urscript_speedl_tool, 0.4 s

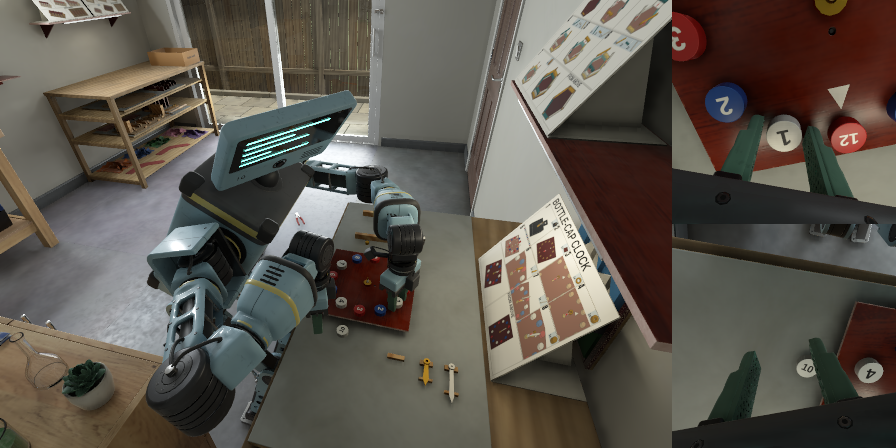R -61 654 529, -1 100 -1, -13 1 99, 46. L 143 706 626, 0 100 1, 68 0 74, 37. Base. Camera 1606, -1 59 81, 100 3 0

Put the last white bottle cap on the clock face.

speedl(in_tool([-0.071, 0.021, 0.035, 0.00, 0.00, -1.08]), a=5) # right
rq_move(148) # right
speedl(in_tool([0.024, 0.062, -0.095, 0.00, 0.00, -0.15]), a=5) # left
rq_move(169) # left
set_base([0.000, 0.000, 0.000])
